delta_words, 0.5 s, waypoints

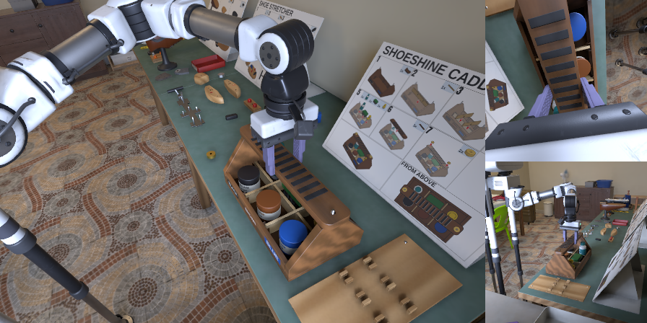R 49 367 408, 0 100 0, -90 0 -44, 53. Base. Camera 514, -6 66 75, 100 9 0

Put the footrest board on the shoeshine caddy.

R down 7 tipaway 0 close 10 B500500500
